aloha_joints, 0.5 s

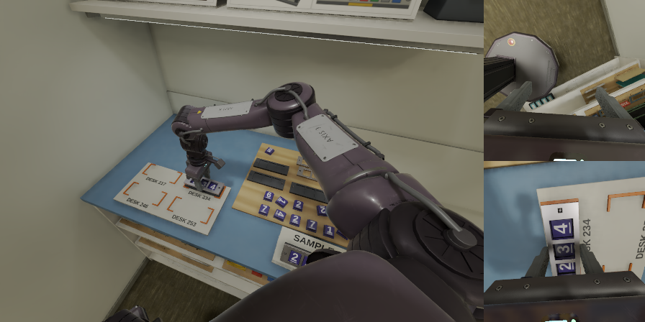R joints 90 25 -112 66 -70 9 99, 581 -185 45, 0 0 -100, -57 82 0, 51. L joints -33 9 -20 138 -39 -106 -27, 240 121 30, 7 10 -99, 99 7 7, 110. Torso joints 709. Base. Head -34 46. Camera 121 -46 641, 57 -39 -72, -57 -82 0
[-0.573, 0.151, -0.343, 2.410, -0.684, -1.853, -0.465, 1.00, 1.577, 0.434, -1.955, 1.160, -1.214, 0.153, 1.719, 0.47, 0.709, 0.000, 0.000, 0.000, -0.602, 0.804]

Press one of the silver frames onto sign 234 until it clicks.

[-0.573, 0.151, -0.343, 2.410, -0.683, -1.854, -0.465, 1.00, 1.556, 0.425, -1.960, 1.138, -1.198, 0.149, 1.710, 0.38, 0.709, 0.000, 0.000, 0.000, -0.602, 0.804]
